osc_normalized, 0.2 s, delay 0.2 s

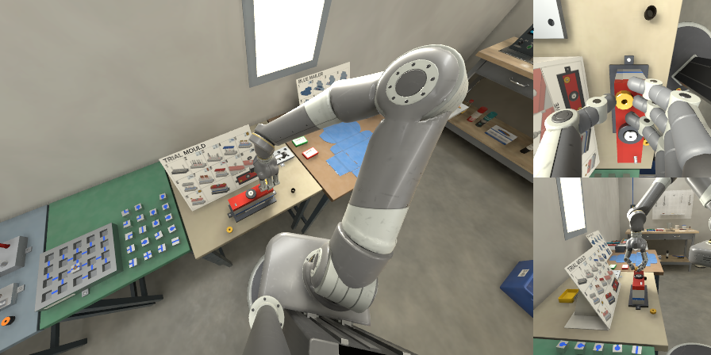R 417 247 144, 0 0 -100, -81 -59 -1, 23, tips 0 -21 175, 30 16 177, 0 25 179, -30 17 177. Base. Camera 7 169 859, 51 9 -85, 17 -99 0

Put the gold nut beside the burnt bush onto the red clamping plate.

[0.000, 0.000, 0.000, 0.000, 0.000, 0.000, 0.89, 0.000, -0.006, -0.001, 0.000, 0.008, -0.002, 0.000, 0.010, 0.004, 0.000, 0.006, 0.000, 0.000, 0.000, 0.000]
